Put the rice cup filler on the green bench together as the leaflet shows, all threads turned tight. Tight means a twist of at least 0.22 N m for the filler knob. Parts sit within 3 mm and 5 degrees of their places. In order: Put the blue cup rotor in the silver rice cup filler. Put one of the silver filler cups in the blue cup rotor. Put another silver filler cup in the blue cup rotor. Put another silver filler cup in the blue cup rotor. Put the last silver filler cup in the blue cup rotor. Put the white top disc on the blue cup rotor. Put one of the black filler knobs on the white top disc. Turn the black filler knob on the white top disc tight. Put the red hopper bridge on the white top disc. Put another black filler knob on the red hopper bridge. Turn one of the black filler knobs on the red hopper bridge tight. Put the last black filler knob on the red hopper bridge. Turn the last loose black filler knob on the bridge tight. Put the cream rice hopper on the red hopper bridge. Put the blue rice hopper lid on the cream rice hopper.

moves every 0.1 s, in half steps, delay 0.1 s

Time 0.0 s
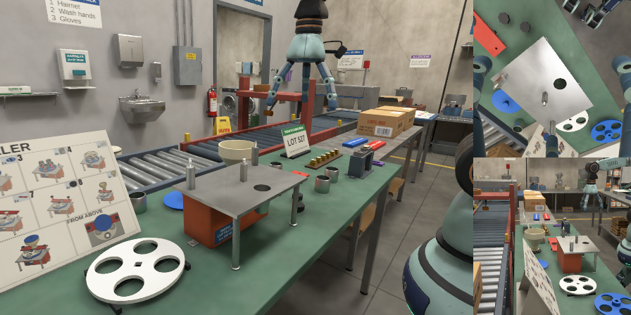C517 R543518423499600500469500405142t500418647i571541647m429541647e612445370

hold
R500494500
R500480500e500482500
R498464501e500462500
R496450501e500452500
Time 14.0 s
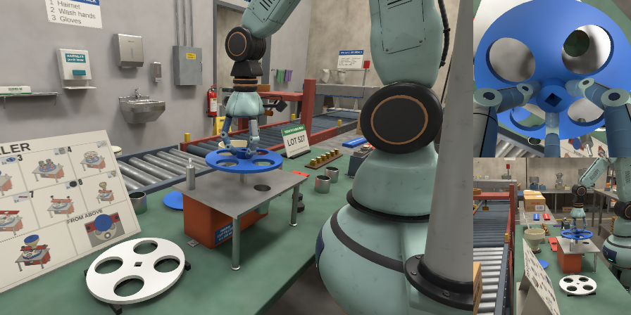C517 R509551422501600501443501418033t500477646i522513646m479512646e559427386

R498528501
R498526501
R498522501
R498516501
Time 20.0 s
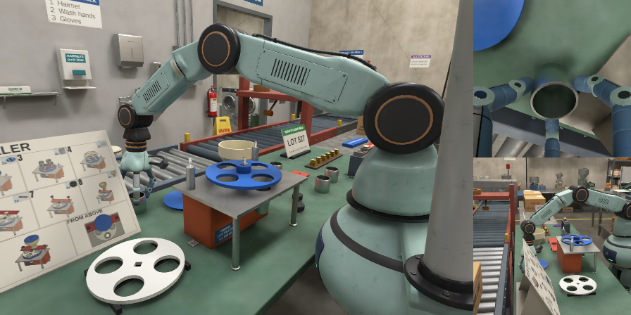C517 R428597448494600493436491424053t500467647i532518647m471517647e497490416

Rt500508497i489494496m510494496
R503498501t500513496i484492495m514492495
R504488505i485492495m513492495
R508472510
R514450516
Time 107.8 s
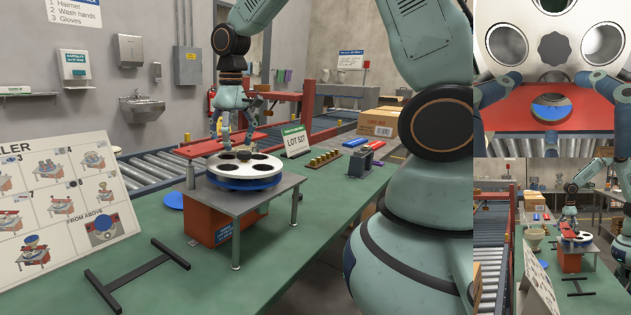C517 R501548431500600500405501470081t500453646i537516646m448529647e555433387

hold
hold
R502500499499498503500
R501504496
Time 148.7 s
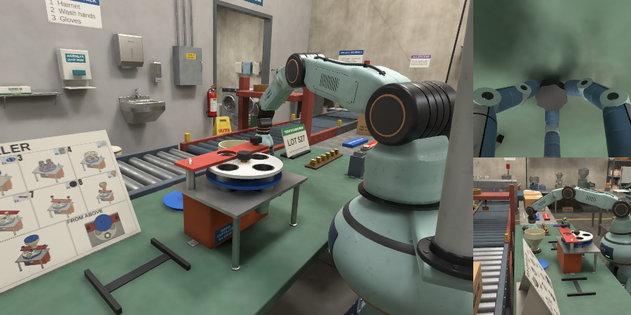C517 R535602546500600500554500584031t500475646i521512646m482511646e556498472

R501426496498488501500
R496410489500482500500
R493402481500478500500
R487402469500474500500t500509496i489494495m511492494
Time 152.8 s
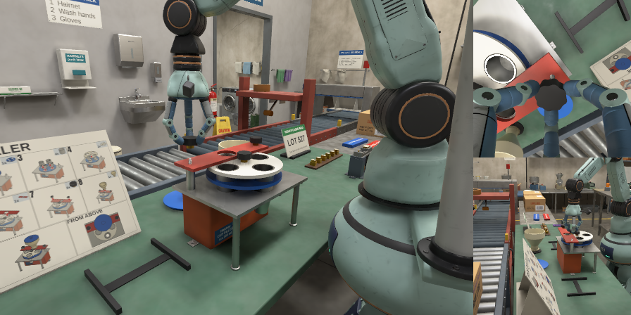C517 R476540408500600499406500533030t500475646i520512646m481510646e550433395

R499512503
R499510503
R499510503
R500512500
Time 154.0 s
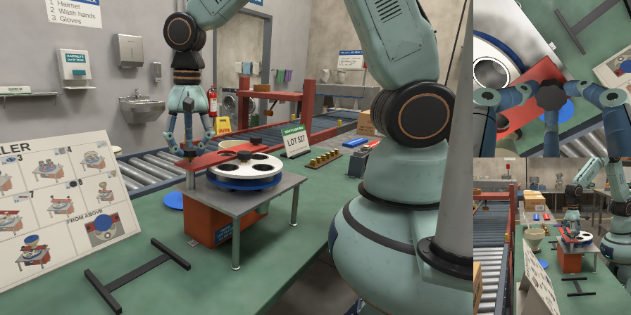C517 R476547409500600499406500533030t500475646i520512646m481510646e546434396

R500508500
hold
Rt500513494i488490494m514490493
hold
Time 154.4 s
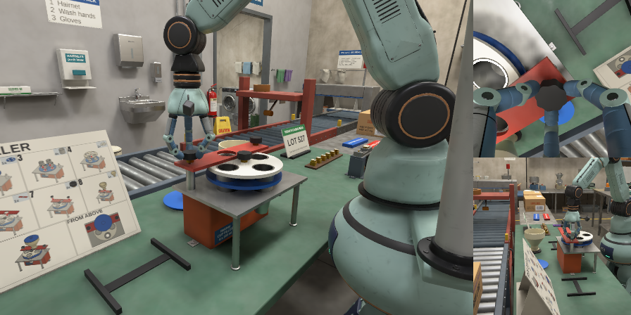C517 R476548409500600500406500533030t500475646i520512646m481510646e546435396

hold
R500502500500546500500
R500502500500592500500
R500502500500610500500
R499502498500610500500
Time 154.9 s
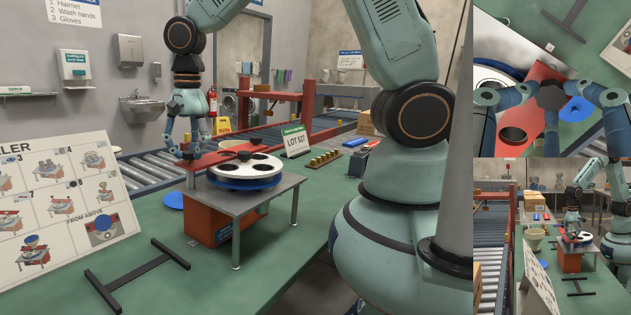C517 R476548409500600500428500569030t500475646i521511646m481510646e545435396

R499502498500612500500
R497502499501610502500
R497502499501610502500
R497502499500604500500
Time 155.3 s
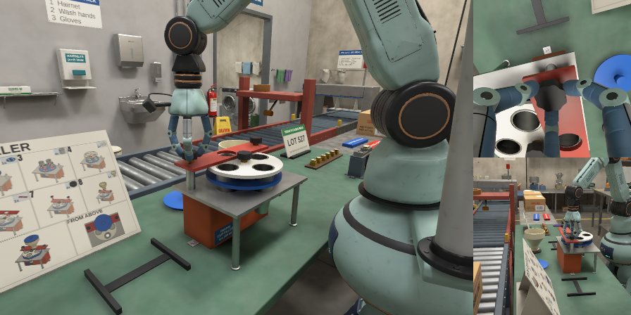C517 R477548409500600500502500600030t500475646i521511646m481510646e546435396

R496502499500566500500
hold
hold
hold
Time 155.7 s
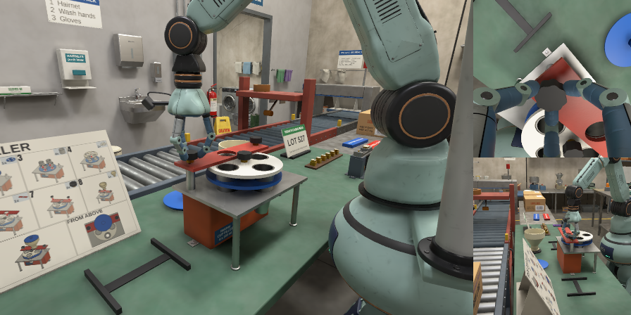C517 R477548409500600500540500592030t500475646i520511646m481510646e546435396

R494500500500502500500t500507498i494495498m507494497
Rt500501500i499500500m501500500
R496500499t500498500i502501500m498501500
Rt500496500i504502500m497502500
Rt500489500i510505500m489507499
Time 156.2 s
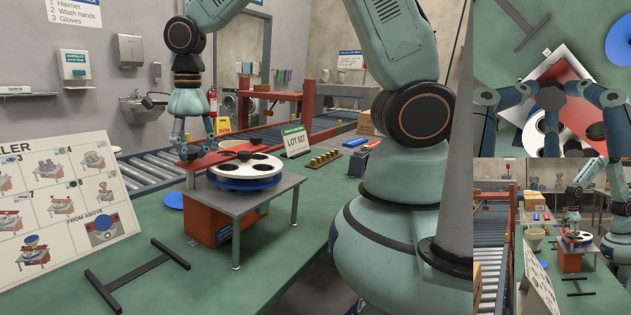C517 R477548409500600500541500591033t500474646i521513646m479511647e546435396

R498500501t500487500i513507500m485509499
Rt500491500i510505500m487508499
R500500500500492500500i505503500m494504500
R500500500500454500500m500501500
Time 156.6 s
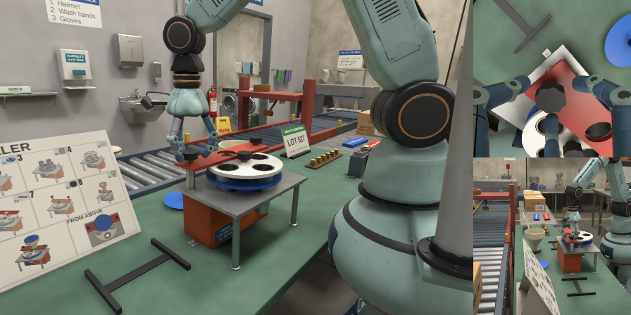C517 R476548409500600500541500591060t500462646i532518646m466519646e545435396

R500500500500412500500
R500500500500394500500m501499500
R500500500500390500500
R500500500500390500500
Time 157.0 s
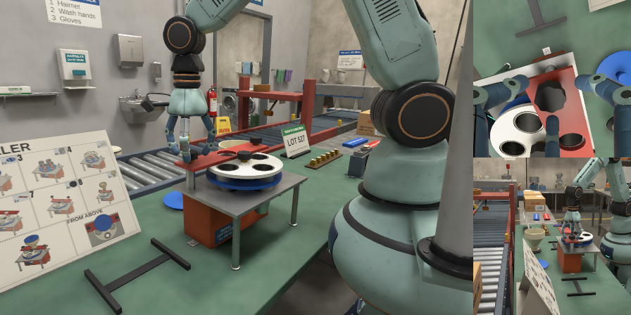C517 R476548409500600500488500599062t500461646i533519646m466520646e546435396

R500500500500390500500
R500500500499390498500
R500500500499388498500
R500500500500390500500
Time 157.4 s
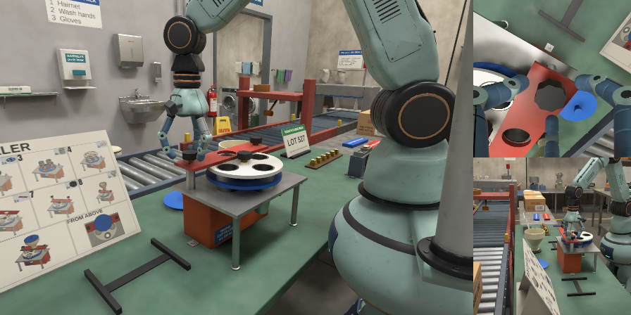C517 R476548409500600500419500558062t500461646i533519646m466520646e546435396

R500500500500392500500
R500500500500390500500
R500500500500390500500
R500500500499392498500
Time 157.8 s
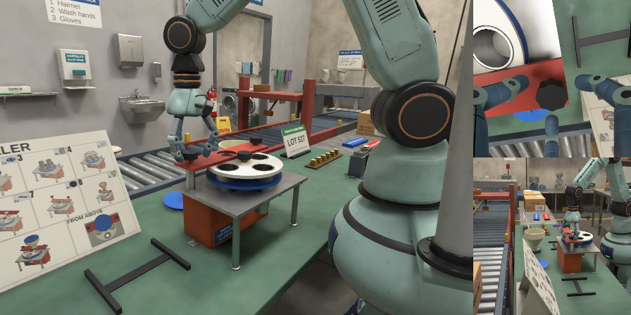C517 R476548409500600500402500478062t500461646i533519646m466520646e546435396

R500500500499388498500
R500500500500390500500
R504500501500398500500
R523498505500436500500
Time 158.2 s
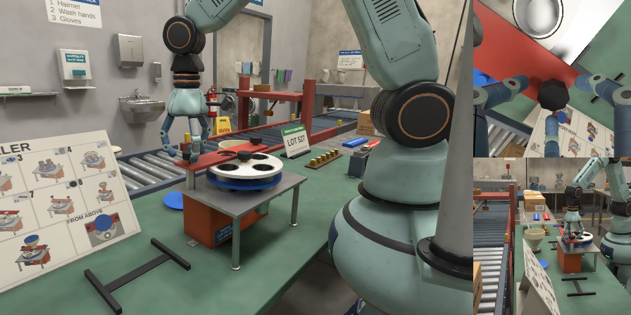C517 R476548409500600500450500413062t500461646i533519646m466520646e545435396

R537496510
R530496519
R514498529500500500500
R515500531t500500501m506496500
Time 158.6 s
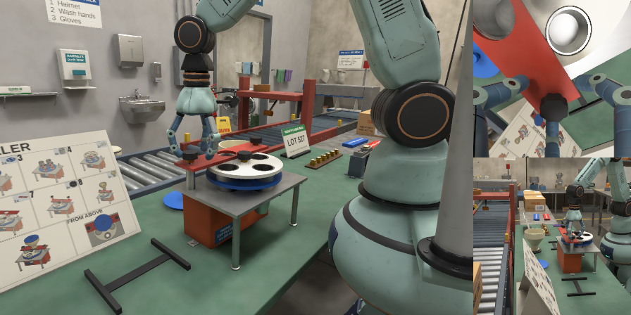C517 R482548411500600500476500403065t500461646i533519646m461523647e550433396

R524500526m508494499
R532500512m510493499
R535500498m513494498
R531502485m513496498
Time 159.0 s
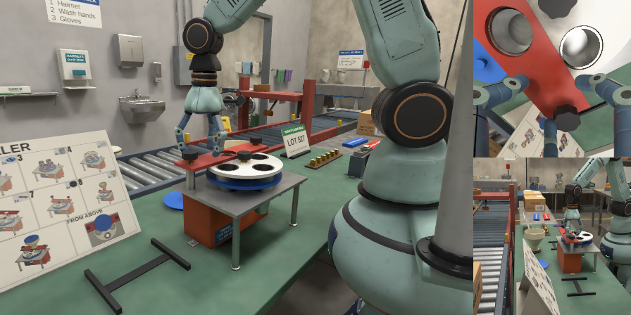C517 R486548416499600499476499403066t500461647i533519646m459519647e552432397

R525502474m511498499
R512502468m507504500
R501502466m503506501
R487502469m499509502
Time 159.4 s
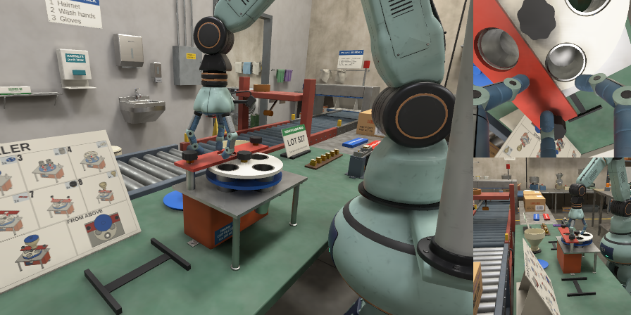C517 R491548412499600500476500403055t500461647i533519646m472509644e557430395

R474502475m496512502
R466502487m493513503
R463504498m488512503
R469504513m486510503
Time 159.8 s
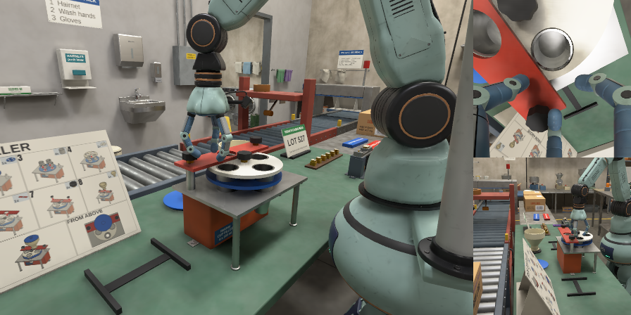C517 R487547407500600500477500403054t500461647i533519646m479519644e554431394

R474502524m485504502
R485500531m487499501
R497500535m491494501
R511502532m496491500
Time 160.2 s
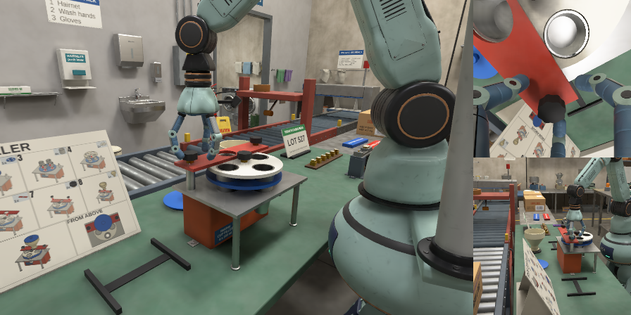C517 R482548411500600499477499403067t500461647i533519646m464532647e550433396

R523502524m501490500
R530500513m506490499
R532500501m510491499
R523502498m514492499
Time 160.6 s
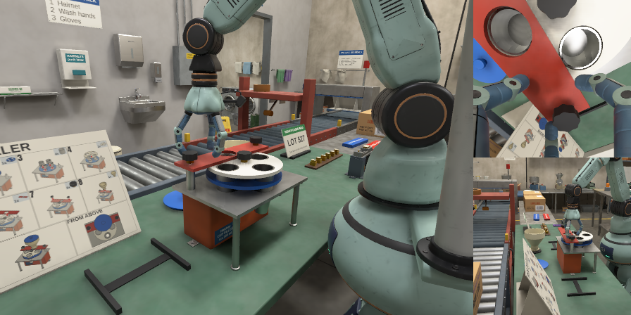C517 R486548416499600499476499403070t500461647i533519646m453524647e552432397

Rm515493499
R503500497m514499499
Rm511501499
R503500497m509504499
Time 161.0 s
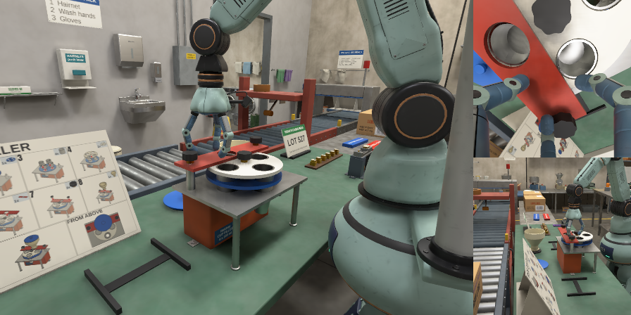C517 R488548416500600500476500403061t500461647i533519646m464513646e554431397

R509500489m505503499
R515500476m503505500
R510500467m501507501
R500502464m499509502
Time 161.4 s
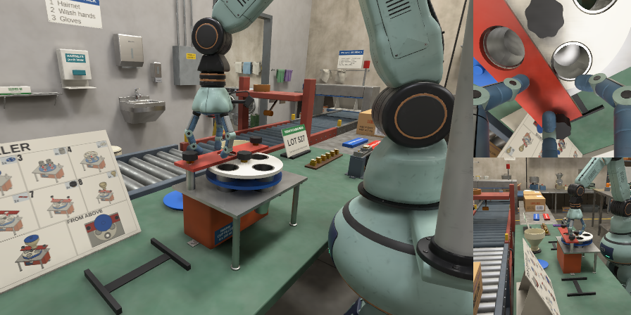C517 R490548414500600500476500403056t500461647i533519646m472512645e556430396

R485502469m496511502
R474502475m493511502
R468504488m490509502
R466504499m489508502
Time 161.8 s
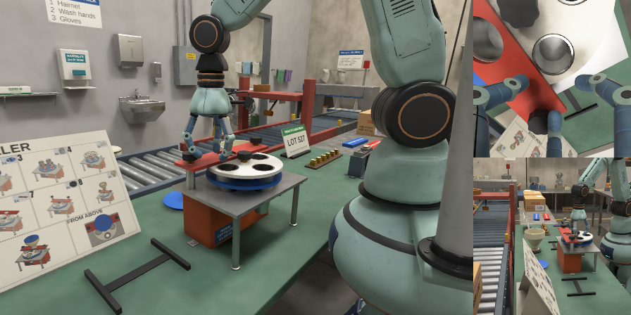C517 R489548407500600500476500403056t500461647i533519646m476520645e555431394

R467502514m488503502
R474500524m489501502
R487500530m491497501
R499502532m494494501
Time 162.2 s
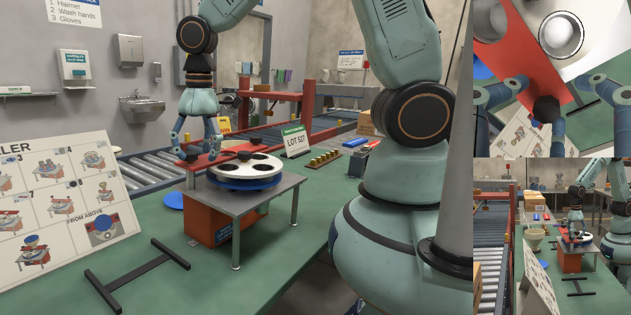C517 R482548409500600500477500403065t500461647i533519646m466530647e550433395

R511502532m498491500
R521500524m502490500
R530500513m506489499
R534500501m510491499
